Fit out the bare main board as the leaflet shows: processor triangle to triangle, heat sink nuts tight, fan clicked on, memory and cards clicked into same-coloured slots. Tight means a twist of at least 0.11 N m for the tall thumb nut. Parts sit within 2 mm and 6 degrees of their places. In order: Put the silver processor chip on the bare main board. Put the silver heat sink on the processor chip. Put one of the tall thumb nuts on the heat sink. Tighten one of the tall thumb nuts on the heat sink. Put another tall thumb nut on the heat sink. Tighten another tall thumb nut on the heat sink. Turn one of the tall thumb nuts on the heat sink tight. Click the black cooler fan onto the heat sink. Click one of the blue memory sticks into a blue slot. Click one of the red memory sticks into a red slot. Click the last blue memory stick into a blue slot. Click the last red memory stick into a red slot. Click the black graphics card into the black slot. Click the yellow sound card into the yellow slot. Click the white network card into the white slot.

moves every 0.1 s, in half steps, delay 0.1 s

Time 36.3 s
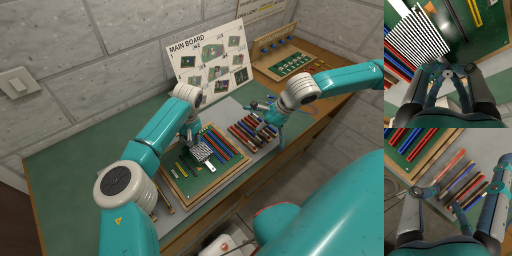C552 R559645355474596510575514564032t500473623i596500608m500518624r404500608e645586358 L494650349500600500434501425013t500513622i514500622m500486622r487500622e467595281

Rt500502499m500494498
Rt500504497i498500501m500490495r502500502
Rt500502499i499500500m500499499r499500500 L502500501500528500500i487500493m500514493r513500493
Rt500507499i499500501m500495498r501500501 L502500501500574500500
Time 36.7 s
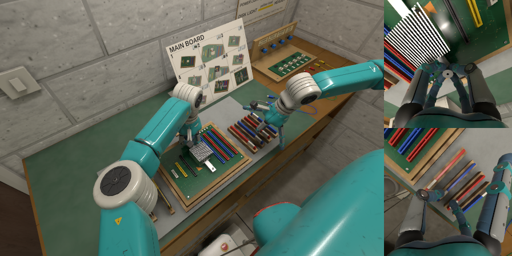C552 R559645355474596510575514564015t500482622i596500609m500511622r404500609e645586358 L494650349500600500434501425013t500513622i514500622m500486622r487500622e467595281

Rt500509497i497500503m500492496r505500504 L502500501500606500500t500490495i488501494m500513494r512501494
R500498500t500510495i495500504m500488493r507500506 L503500499502618501500m500512494
Rt500497502i501500499m500505503r497500497 L503500499502620501500t500491495r511501494
Rt500498501i502500499m500503502r495500496 L503500499500620500500
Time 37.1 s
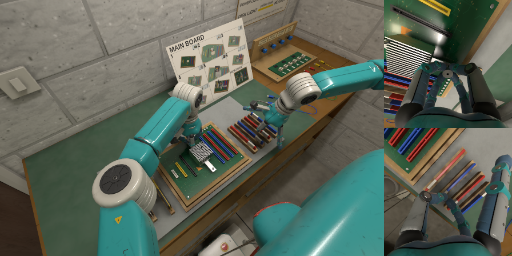C552 R559645355474596510575514564000t500492619i593500612m500503618r410500614e645586358 L494650349500600501401500484013t500513622i514500622m500486622r487500622e467594281

Rt500496503i504500496m500510505r494500494 L503500499500620500500
Rt500498502r497500497 L501500498500620500500i489501495r511501495
Ri502500498r497500497 L501500498502620501500
Rr498500498 L501500498502620501500
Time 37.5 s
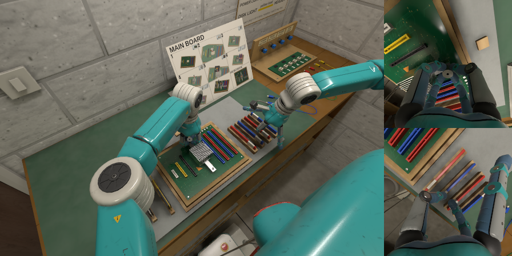C552 R559645355474596510575514564010t500487622i594500611m500510622r407500611e645586358 L494650349501600501425500566014t500513622i514500622m500486622r487500622e467592281

Rr498500498 L501500498499620502500
L501502498499620502500e503504499
Rr498500498 L501502498502620501500
L501500498502620501500
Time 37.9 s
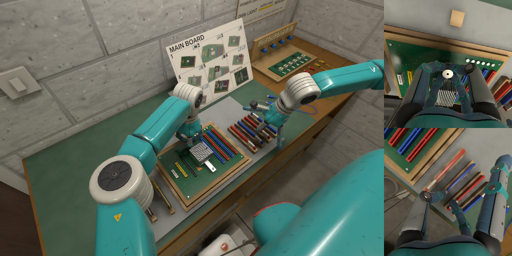C552 R559645355474596510575514564013t500486623i595500610m500513623r409500613e645586358 L494650349500600501504499600014t500513622i514500622m500486622r486500622e467591282

L501500498499620502500
L501502498499620502500
L501502498500620500500
L499502497500620500500
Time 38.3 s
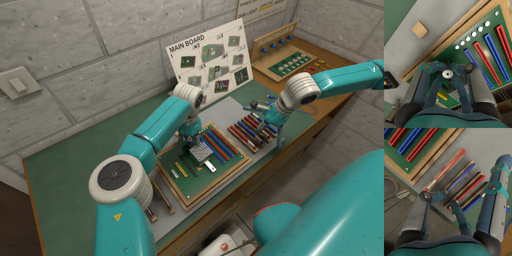C552 R559645355474596510575514564013t500486623i595500610m500513623r410500614e645586358 L494650349500600501580499560014t500513622i514500622m500486622r487500622e466591282

L500500500500620500500
L500500500500620500500
L500502500502620501500
L500502500502620501500
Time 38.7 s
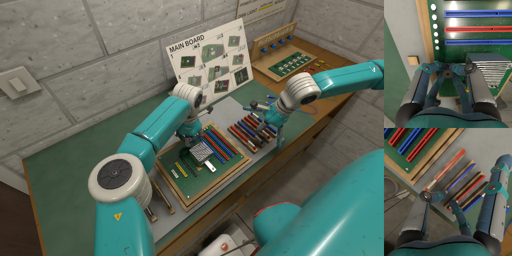C552 R559645355474596510575514564013t500486623i595500610m500513623r410500614e645586358 L494650349501600501597499475014t500513622i513500622m500486622r486500622e466590282

L500500500500620500500
L500500500499620502500
L500502500501620503500
L500502500500620500500
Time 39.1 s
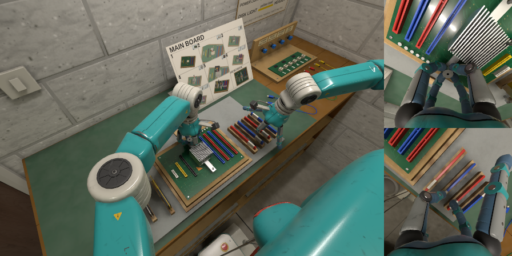C552 R559645355474596510575514564013t500486623i595500610m500513623r410500614e645586358 L494650349501600501542500409014t500513622i513500622m500486622r486500622e466589282

L500500500500594500500t500495498i495500498m500506498r506500498
L500498500500546500500t500500501i499500500m500501500r501500500
L500494500500486500500t500501500i501500500m500499500r499500500
L500488500500428500500t500502500i502500500m500497500r497500500e500506500
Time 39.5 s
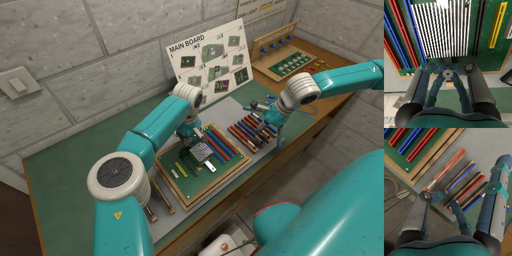C552 R559645355474596510575514564013t500486623i595500610m500513623r410500614e645586358 L494650349501600501479501402015t500514623i514500623m500485623r486500623e466588282

L501488498500394500500t500502499i503500499e498504499
L501492498500384500500
L500494500500382500500t500501499
L501496498500382500500
